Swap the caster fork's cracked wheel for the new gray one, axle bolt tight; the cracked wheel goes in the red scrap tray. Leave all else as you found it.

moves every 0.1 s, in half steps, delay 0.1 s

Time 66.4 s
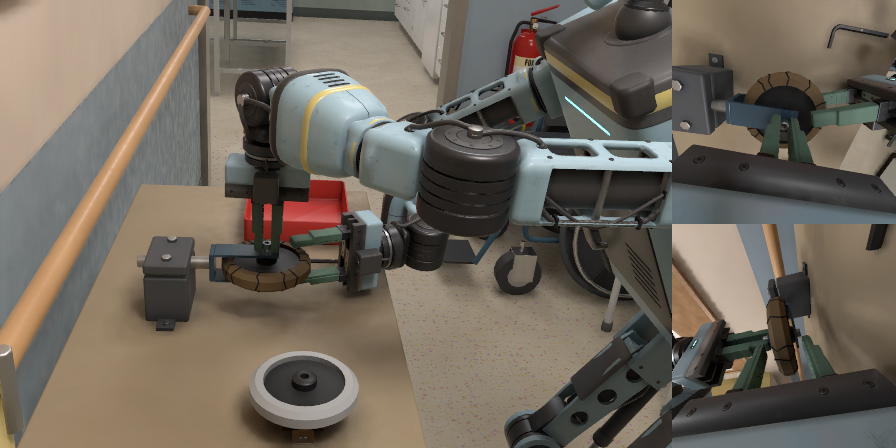C525 R492628485408501460500600500050e543615583 L484622482500600500600500500012e539570428

hold
hold
hold
L500498500500508500500
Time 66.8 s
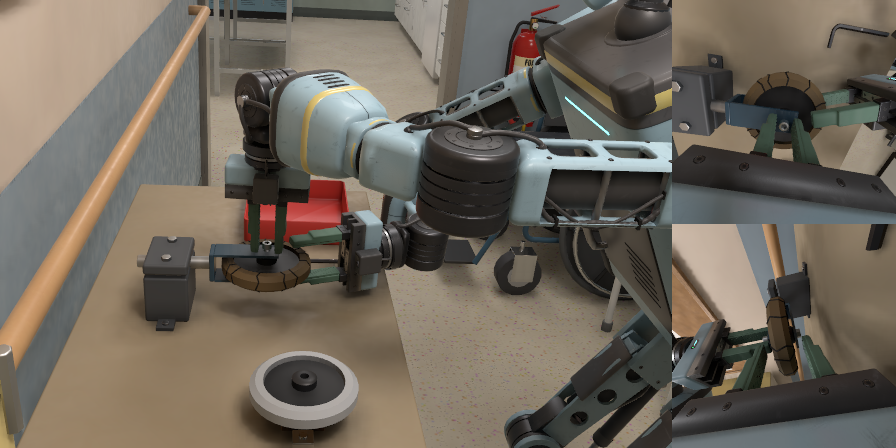C525 R492628485408501460500600500050e543615583 L484622482500600500600500499022e539570428

L500498500500546500500
L500500500500586500500e500496500
L500502500500608500500
L500500500498612501500
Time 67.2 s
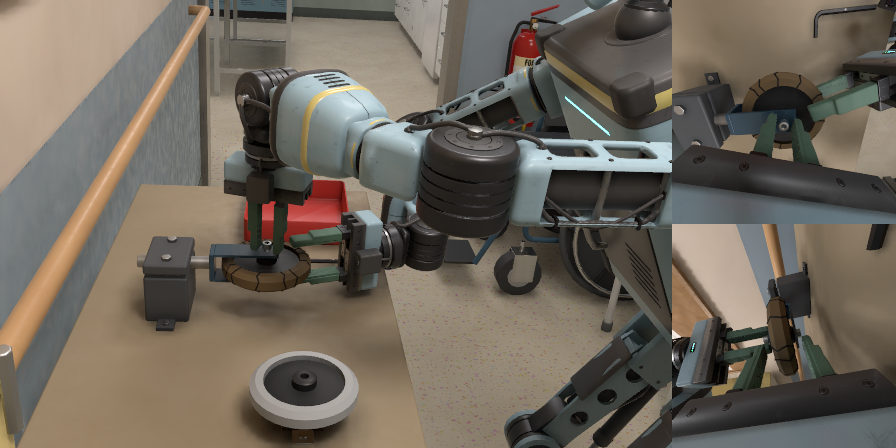C525 R492628485408500460500600500050e543615583 L484622482500600500594500467022e539570428

L500500500498612501500
L500498500499612498500e500494500
L500500500499612498500
L500500500500612500500
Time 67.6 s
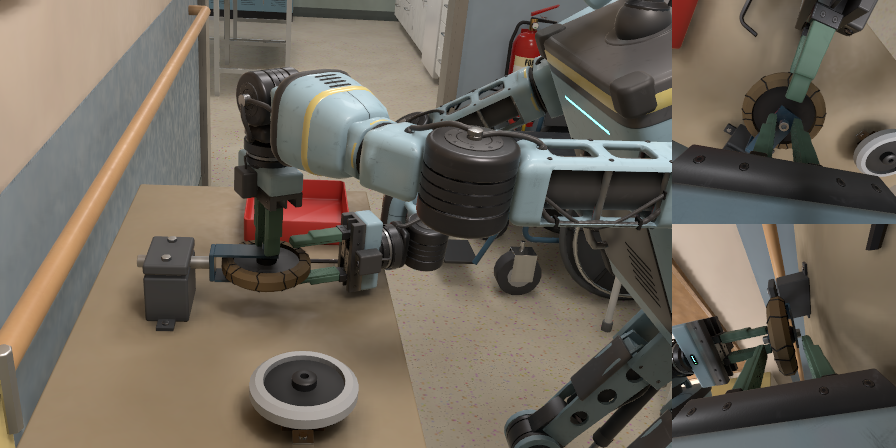C525 R492628485408501460500600500050e543615583 L484622482500600500539500408022e539570428

L500500500500612500500
L500500500499612498500e501496502
L500500500497614499500
L500500500498612501500
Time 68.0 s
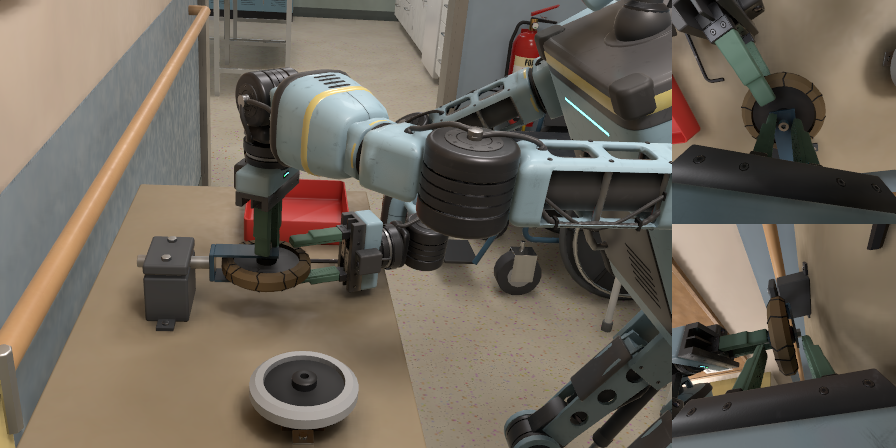C525 R492628485408500460500600500050e543615583 L484622482500600500459500409022e539570428

L500502500500612500500
L500500500499612498500e502496499
L500500500499612498500
L500498500500612500500
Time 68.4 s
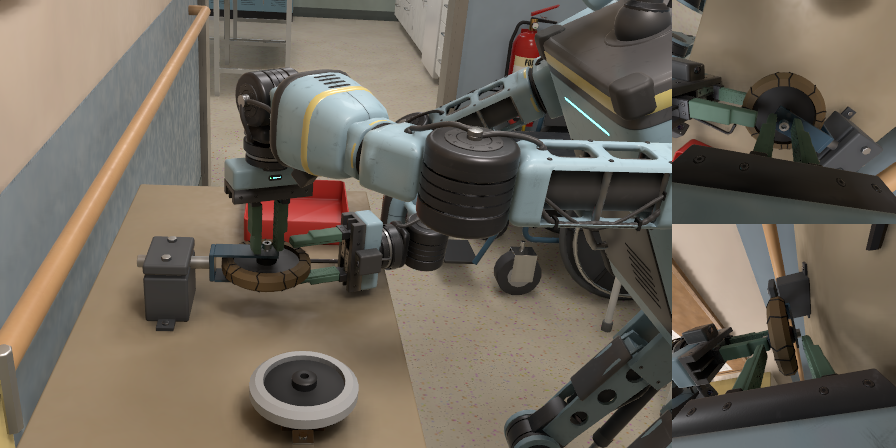C525 R492628485408501460500600500050e543615583 L484622482500600500405500469022e539570428

L500502500500612500500
L500500500498612501500e500496500
L500500500498612501500
L500498500500612500500
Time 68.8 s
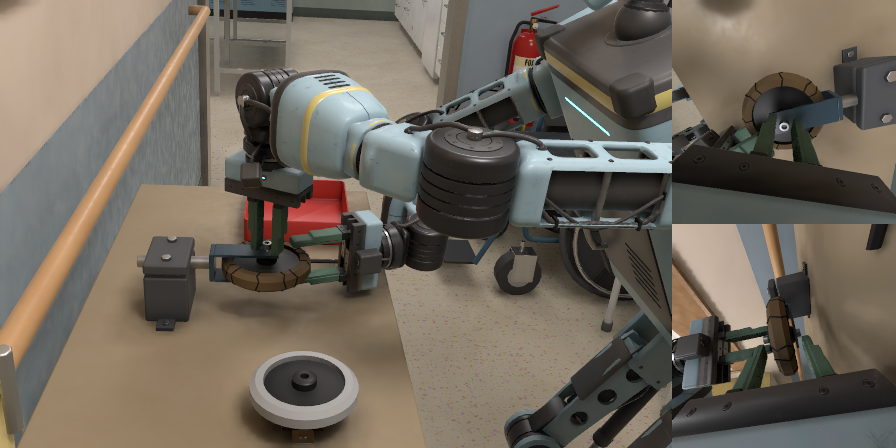C525 R492628485408501460500600500050e543615583 L484622482500600500413500549022e539570428

L500502500499612498500e499498503
L500500500499612498500
L498498501500612500500
L500500500500606500500
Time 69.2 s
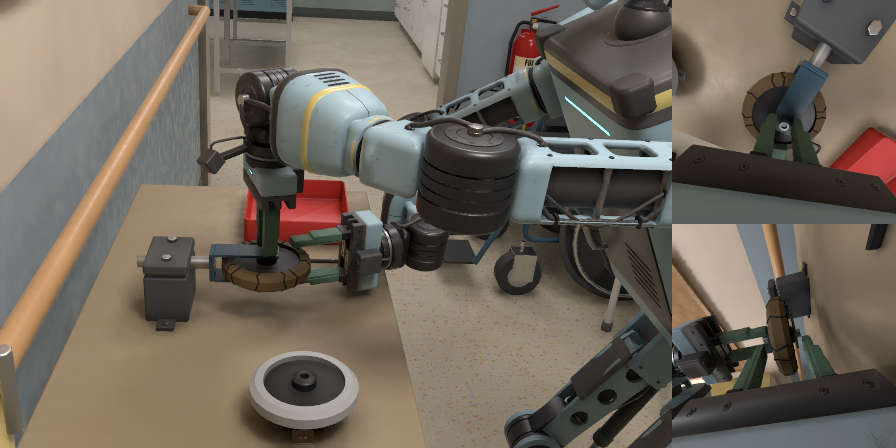C525 R492628485408501460500600500050e543615583 L484622482500600500477500597022e539570428

L500500500500566500500
L500500500500524500500
hold
hold
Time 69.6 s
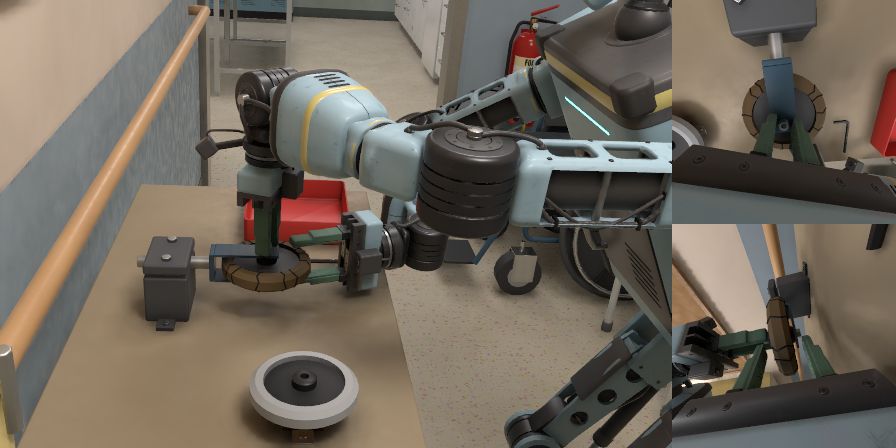C525 R492628485408501460500600500050e543615583 L484622482500600500527500596022e539571428

L500500500500500500478
hold
hold
hold
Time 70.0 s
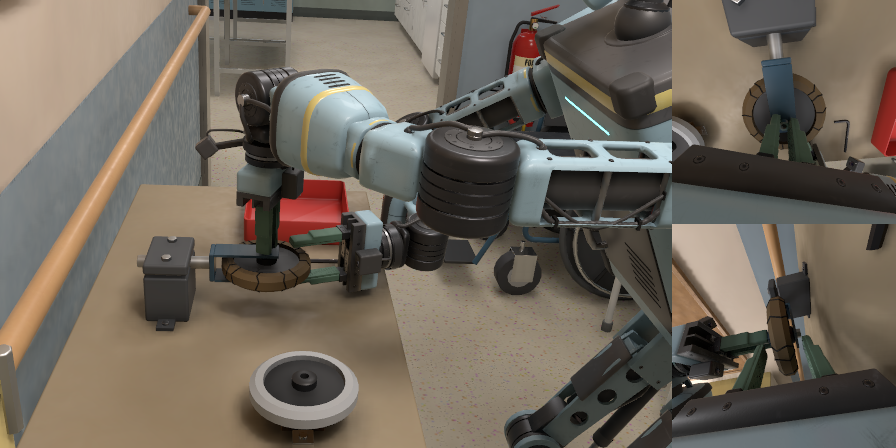C525 R492628485408500460500600500050e543615583 L484622482500600500528500596012e539571428

L500500500500492500500
L500500500500454500500e500492500
L500500500500412500500
L500500500500392500500
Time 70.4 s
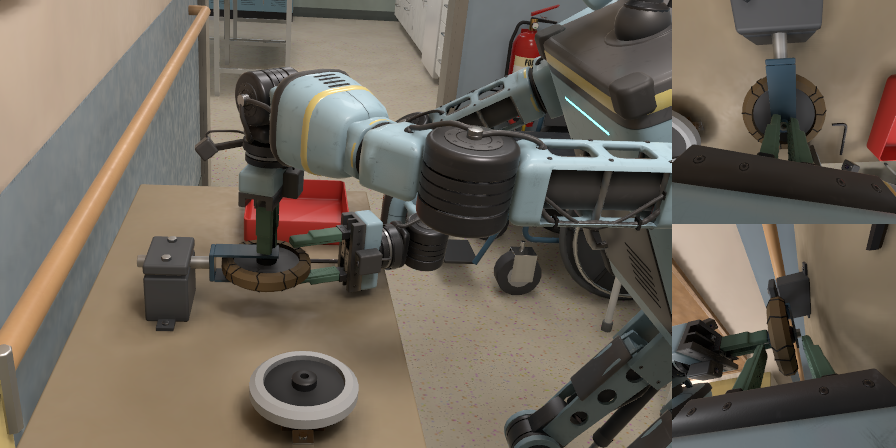C525 R492628485408501460500600500050e543615583 L484622482500600500514500599012e539570428

L500500500500388500500e502500499
L500500500501388502500
L500502500501390502500
L500502500500388500500e502498499
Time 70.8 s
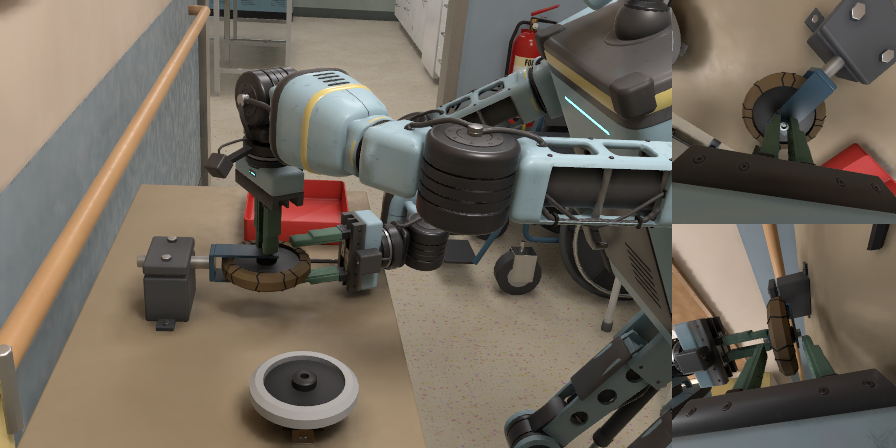C525 R492628485408500460500600500050e543615583 L484622482500600500437500578012e539570428

L500502500502388499500
L500502500500386500500
L500502500500388500500e502500499
L500502500501388502500
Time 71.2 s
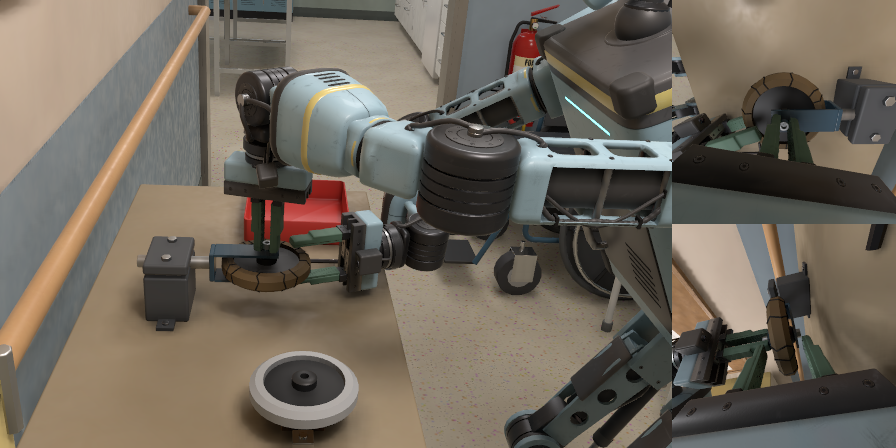C525 R492628485408501460500600500050e543615583 L484622482500600500400500507012e539570428

L500502500501388502500
L500502500501388502500e498500501
L500502500502388499500
L500502500502388499500
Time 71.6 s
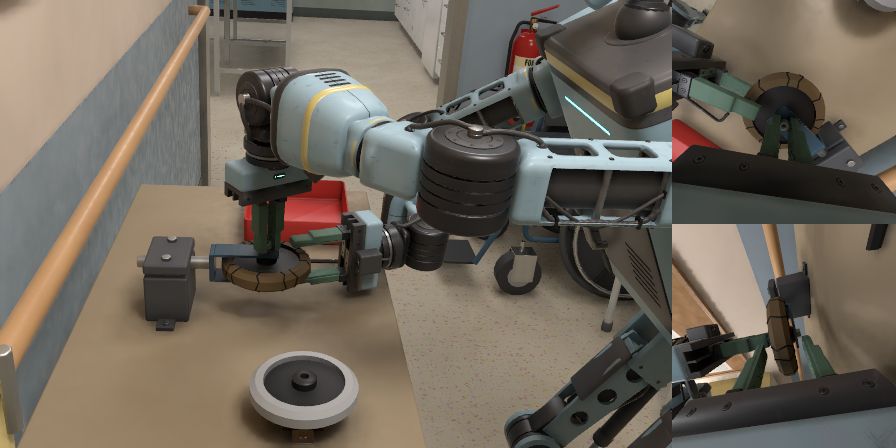C525 R492628485408501460500600500050e543615583 L484622482500600500428500431012e539570428

L500502500501388502500e498498501
L500502500501388502500
L500502500500388500500
L500502500502388499500e500500500
